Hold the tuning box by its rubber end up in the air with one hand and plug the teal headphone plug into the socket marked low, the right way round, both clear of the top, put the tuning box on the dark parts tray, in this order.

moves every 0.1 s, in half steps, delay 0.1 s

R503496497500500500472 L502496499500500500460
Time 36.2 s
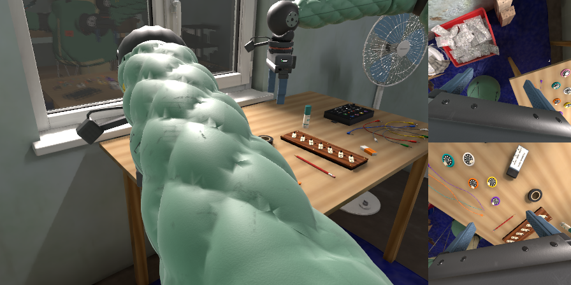C525 R547566478501600500493500600110e667495517 L484572345500600500494500600110e533533230

R498498501500504503500 L509498511500496500460
R491498508499510506500 L520500530500492500460
R481504515500518510500 L534508555500486500500
R474512522501524514500 L545518574500480500460
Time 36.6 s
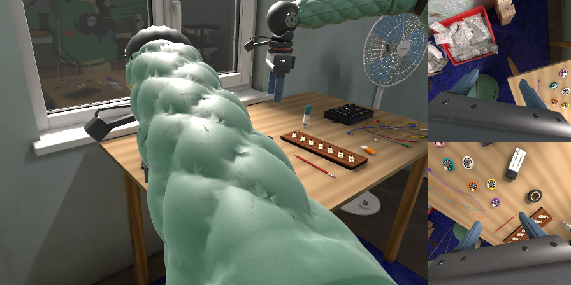C525 R545566479497600500500500600082e667495517 L487572351500600500488500599070e532533234

R468524524503528516500 L550532583500478500466
R468534524503528516500 L547542583501478502500e482516569
R469546523503528516500 L544552575501480502500
R469554523504530517500 L542558569501480502500
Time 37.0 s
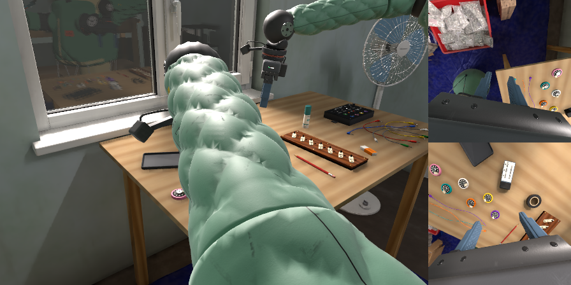C525 R538574485486599503520500598082e666496517 L496581368500600500473500596036e529536246

R469564523504530517500 L541564565500482500500
R471574524506528516500 L539570564500482500500
R471580524506526513500 L535574562500484500500e490540563
R474584522506524513500 L535576559503484500500e493542558
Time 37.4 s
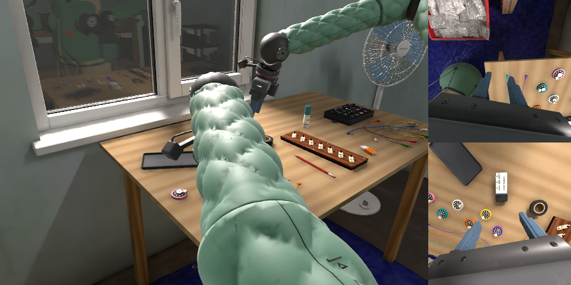C525 R531589490477597510540500592082e660499519 L504596382500600499461501592036e526543258

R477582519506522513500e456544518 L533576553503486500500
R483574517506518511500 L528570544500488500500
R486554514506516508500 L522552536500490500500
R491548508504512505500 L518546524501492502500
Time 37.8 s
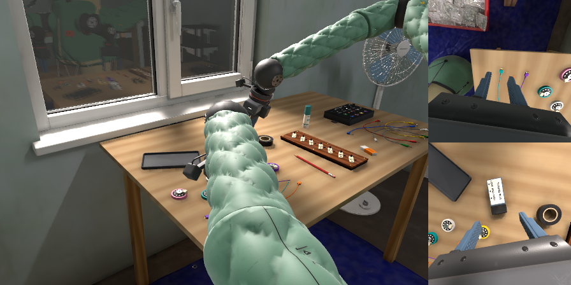C525 R527606494473595517552500585082e654505522 L509611392500600499453501588036e525550267

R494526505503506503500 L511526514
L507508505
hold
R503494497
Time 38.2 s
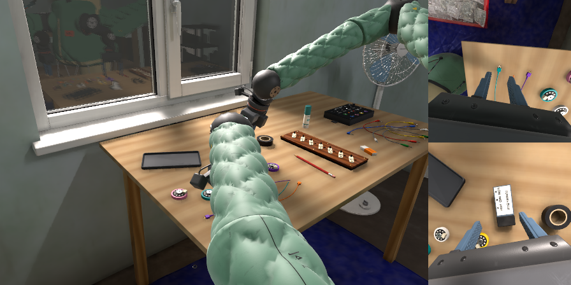C525 R526609495472594519555500584082e652508523 L511615394500600500451500587036e525552269

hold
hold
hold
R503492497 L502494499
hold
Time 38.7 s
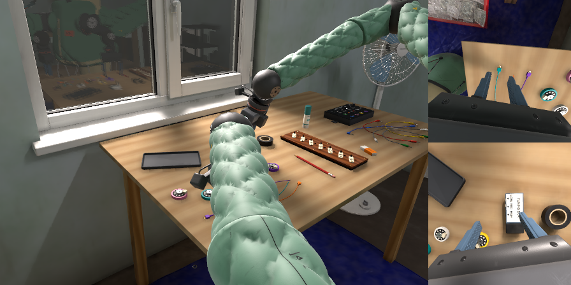C525 R526609495472594519554500584082e652508523 L510615394500600500451500587036e525552269

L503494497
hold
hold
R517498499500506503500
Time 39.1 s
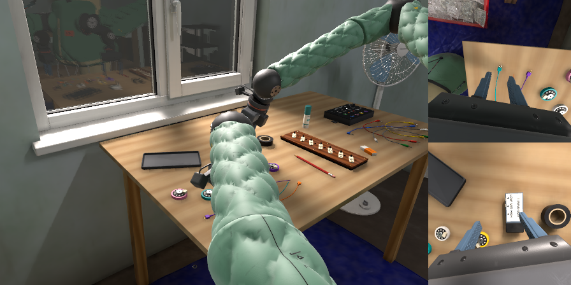C525 R526609495472594519554500584082e652508523 L511614394500600500451500587036e525552268

R534498498500514503500
R551496496500520500500
R557496494500522500500
R551498496500520500500
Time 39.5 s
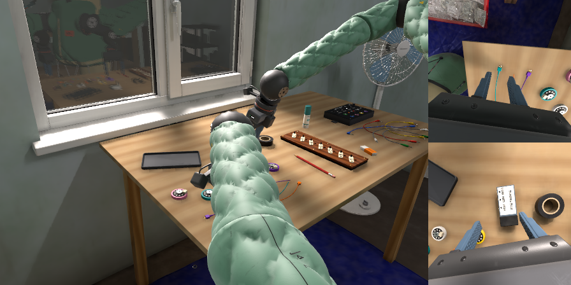C525 R535609494473594522564500576082e657501520 L511614394500600500451500587036e525552268

R536498496500514500500
R519498498
hold
hold
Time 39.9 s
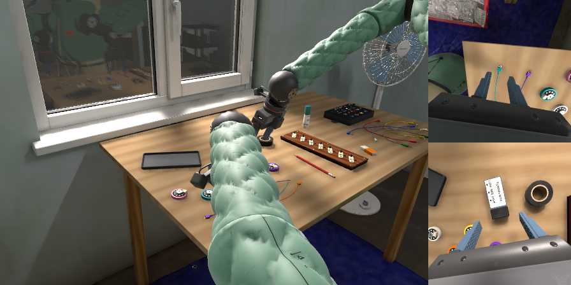C525 R539609494475594524569500572082e659498519 L511614394500600500451500587036e525552268

L500496497
R500498500 L500498497500498500484
R495506507 L503504497
R487514513500500500488 L505510496500496500500
R487524513 L503516497
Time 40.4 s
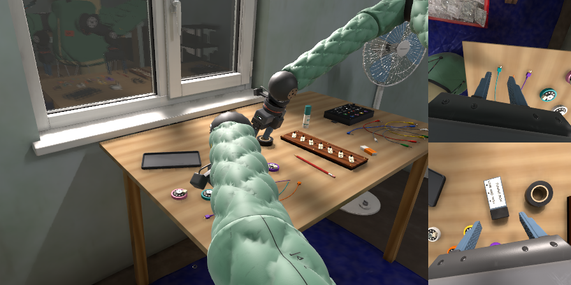C525 R539611495475594524569500572082e658500520 L511615394500600500450500587022e525553268

R490530510 L502520496
R497532505 L503522497500498500500
R500528500 L503520497
R503520497 L502514499
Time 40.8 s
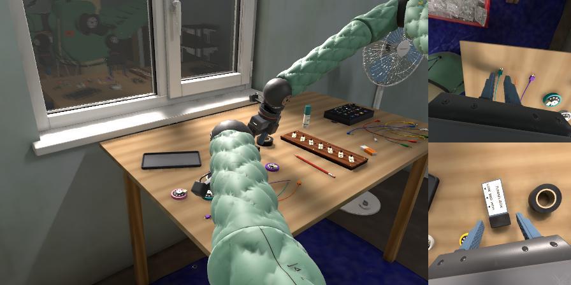C525 R536617497475594523569500572070e655504522 L511620394500600500449500586020e525556268

R503514497 L502510499
hold
hold
hold
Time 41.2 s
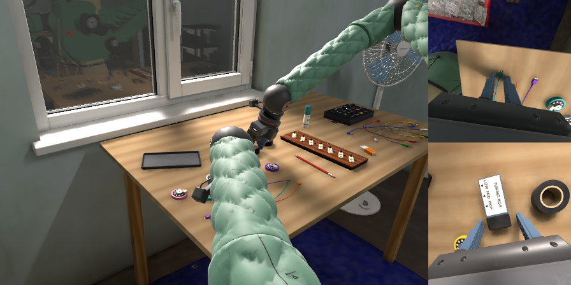C525 R537620497475594524569500572070e654505522 L511622394500600500448500586020e525557268

R502496499500500500460 L502496499500500500480
R502496499500500500460
R502496499500500500460
R502496499500500500460
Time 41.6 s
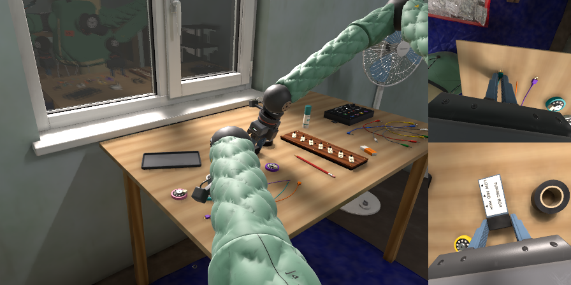C525 R537620497475594523569500572045e654505522 L511622394500600500448500586009e525557268

R502496499500500500490
R502496499500500500490
R502496499500500500490
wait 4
R500472497 L500476497502500499500
R498444491500500503500 L497452497504500499500
R487416475496496511500 L488426492510502497500
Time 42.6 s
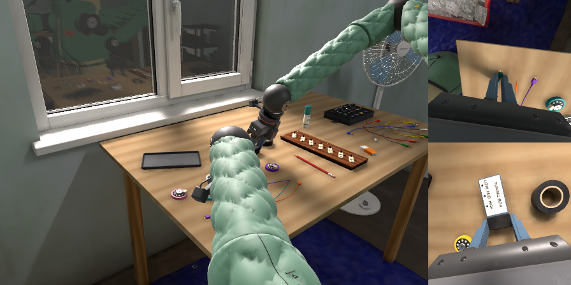C525 R536617497475594523569500572045e656503521 L511620394501600500448500586009e525555267

R476404455492492519500 L479416487518504490500e502488467
R463402440490490526500 L470418483524506485500
R454408429487490531500 L465426482529506484500
R451420421487488534500 L466436484530506483500
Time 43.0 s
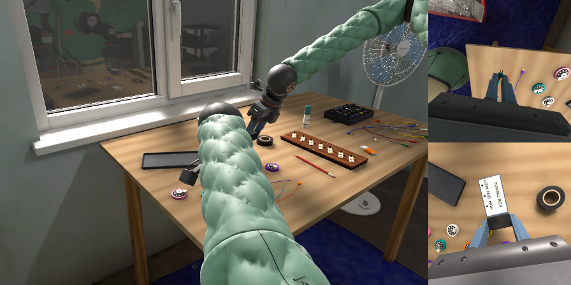C525 R531599487461591516564514575045e661499520 L506603391507599513451492587009e526554258

R449420423485488535500 L466430487530506483500
R452426420485488535500 L471426490530506483500
R452430420485488535500 L474422490531506485500
R454436419485488535500 L479420494531506485500
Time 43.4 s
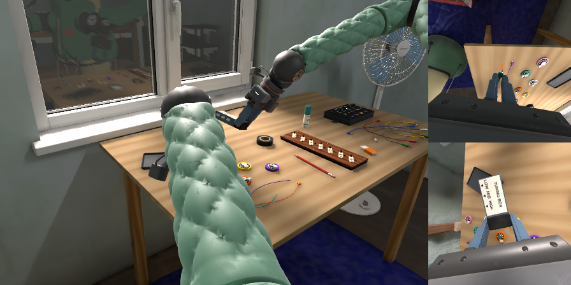C525 R520584471440580503552536577045e663506522 L499589389520592534453479586009e527560251

R451440419485486538500 L481418495531506485500e500520497
R454446422485488535500 L484420500529506484500e500516503
R454450419485488535500 L488416505530506483500e499520511
R455454420485488535500 L490414510530506483500
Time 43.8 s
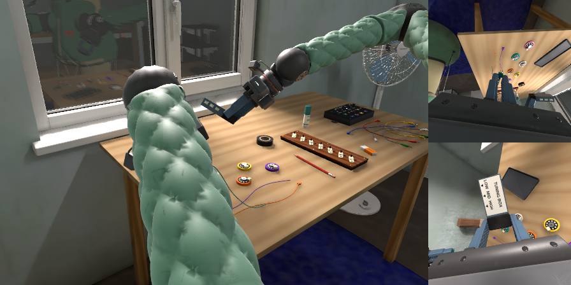C525 R510573455422562490534555576045e658521526 L494573388531580551453466582009e528563249

R457460419486486537500 L490416513531506485500
R458464421485488535500 L488418517531506485500
R458466421485488535500 L484418521530506483500
R458470421485488535500 L475424526530506483500
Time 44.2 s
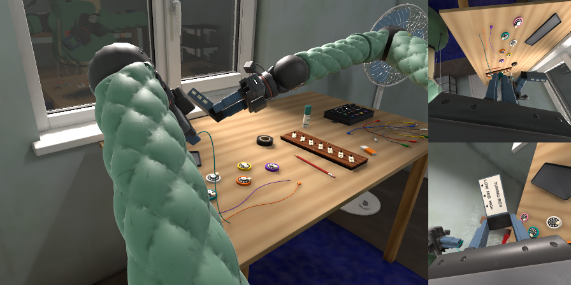C525 R501565438411539477512569571045e647538529 L491556391542563565452454575009e527567254

R458474421485488535500 L465432526530506483500
R460478419485488535500 L452444524531506485500e495512569
R462480422487488534500 L441456520530506486500
R465482426488488533500 L433466516531506485500
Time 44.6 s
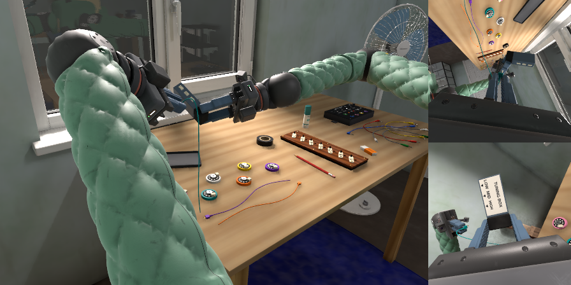C525 R492561422407514466488576564045e631556528 L482543396551543575450444566009e526569265

R468484433489490530500 L436478516530506483500
R477490449491492523500 L449488523527504486500
R485490463494494518500 L471494534522504489500
R495492481 L496496537515502493500
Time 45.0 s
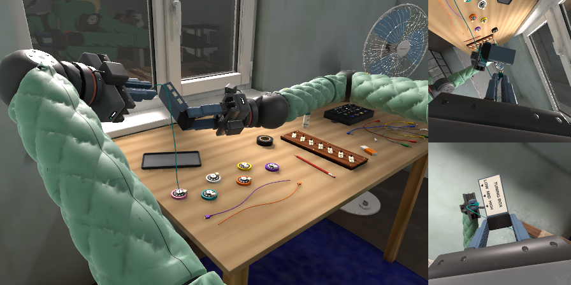C525 R485559410409494460470577556045e620572524 L469540400557522579446437556009e527573280

R501494492498500504500 L514498533
L515500519
L508498504500500500500
L502498499
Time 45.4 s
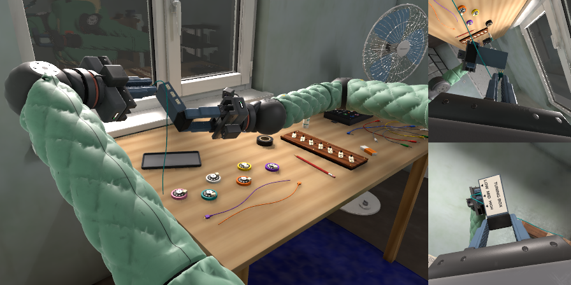C525 R485559409409491459467577555045e619574524 L471540406558516580445436554009e527575283

hold
R502496499
hold
hold
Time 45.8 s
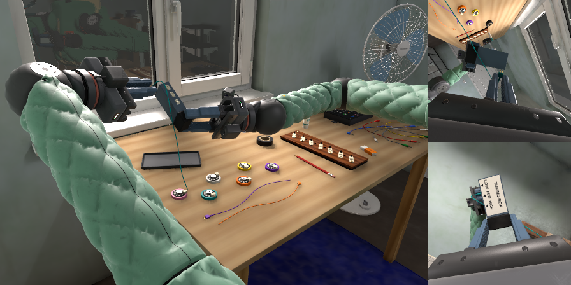C525 R485559409409491459467577555045e619574524 L470540406559516579445436554009e527574284

hold
R502496499
hold
hold
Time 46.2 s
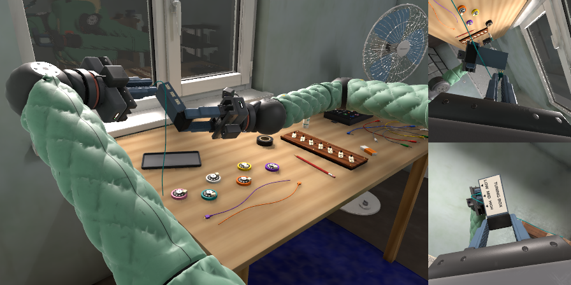C525 R485559409409491459467577555045e619573524 L470540406558516579445436554009e527574284

hold
hold
hold
hold
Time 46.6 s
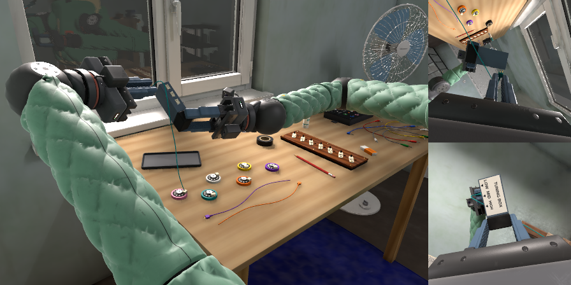C525 R485559409409491459467577555045e619573524 L470540406558516579445436554009e527574284

hold
hold
hold
hold
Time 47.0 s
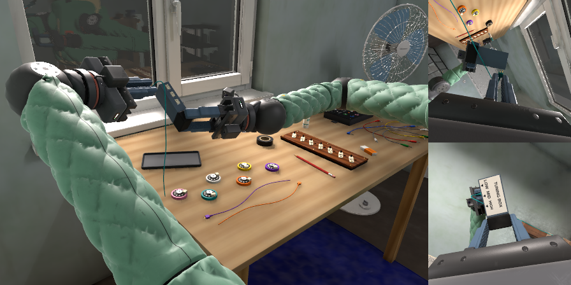C525 R485559409409491459467577555045e619573524 L470540406558516579445436554009e527574284

hold
hold
hold
hold
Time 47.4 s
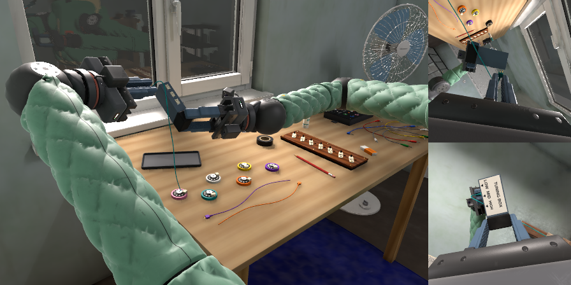C525 R485559409409491459467577555045e619573524 L470540406558516579445436554009e527574284

hold
hold
hold
hold
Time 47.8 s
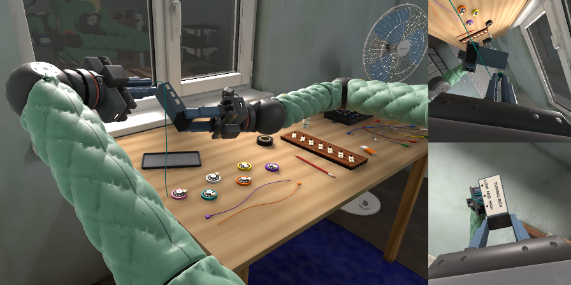C525 R485559409409491459467577555045e619573524 L470540406558516579445436554009e527574284

hold
hold
hold
hold
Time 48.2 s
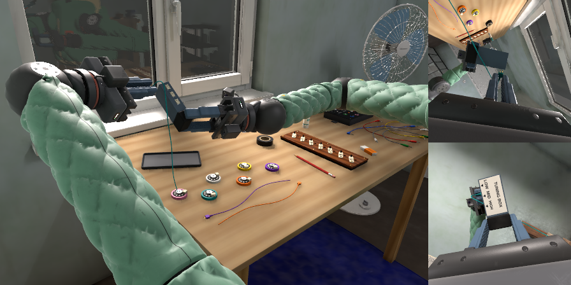C525 R485559409409491459467577555045e619573524 L470540406558516579445436554009e527574284

hold
hold
hold
hold
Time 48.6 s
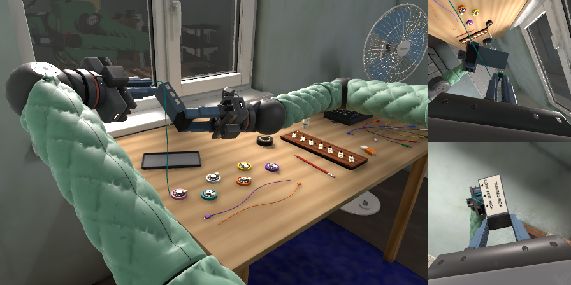C525 R485559409409491459467577555045e619573524 L470540406558516579445436554009e527574284

hold
hold
hold
hold
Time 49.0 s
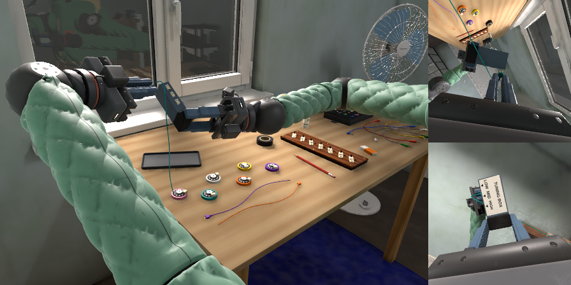C525 R485559409409491459467577555045e619573524 L470540406558516579445436554009e527574284

hold
L508494501505504496500
L514492504509510492500
L520490509513514487500
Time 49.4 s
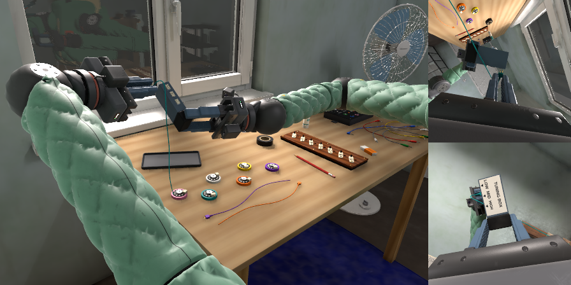C525 R485559409409491459467577555045e619573524 L471540407561512578445436554009e528576286

L525486511514518483500
L527488511516520482500
L527488511517520483500
L523490509516518484500e510502554
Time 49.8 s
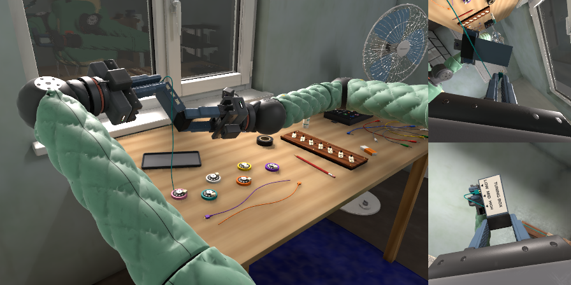C525 R485559409409491459467577555045e619574524 L476538410572496570444437554009e530580295

L522492511514516486500e510500554
L515498511510510490500
L510502512503506495500
L505502506
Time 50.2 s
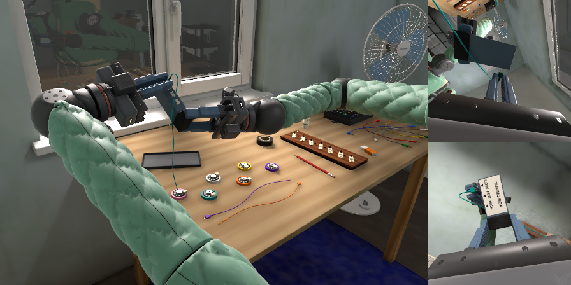C525 R485559409409491459467577555045e619574524 L478538412576486563444437554009e531581301

L503502503
L501502502
L501502502
hold
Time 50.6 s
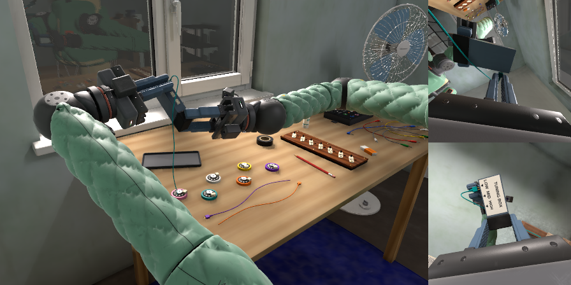C525 R485559409409491460468577555045e619574524 L478539413577486563444437554009e532581302

hold
hold
hold
hold
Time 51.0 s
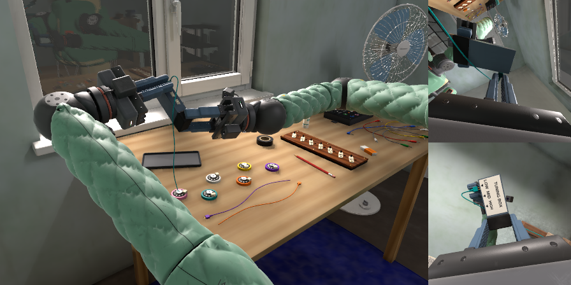C525 R485559409409491460468577555045e619574524 L478539413577486563444437554009e532581302

hold
hold
hold
hold
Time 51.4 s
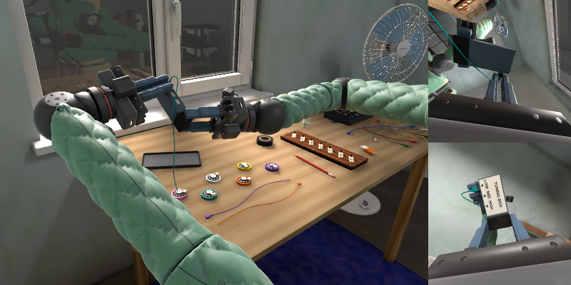C525 R485559409409491460468577555045e619574524 L478539413577486563444437554009e532581302

hold
hold
hold
R502494496503498503500 L503496500
hold
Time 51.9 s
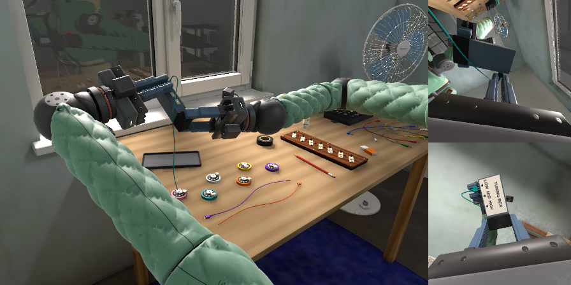C525 R485559409409491459468577555045e619574524 L478539413577486563444437554009e532581303

hold
R502496496503498503500 L503498500
L501500502
R503494495504498505500 L503502503
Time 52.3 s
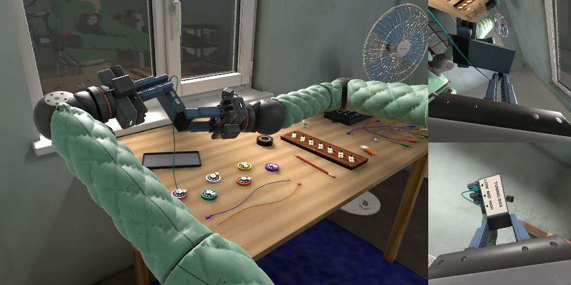C525 R484559409409490459467577555045e619574524 L478539414577486563444437555009e532580303

L503504503
L501504504
R503492495505498506500 L500506503500498503500
L501506504
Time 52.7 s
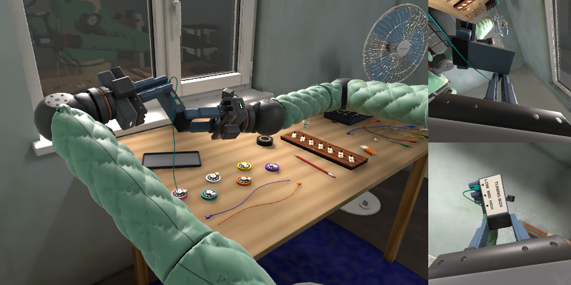C525 R484559409409490459467577555045e619574524 L478540414577486562445437554009e532580304

R505492493505496506500 L498508504
hold
L501504502
hold
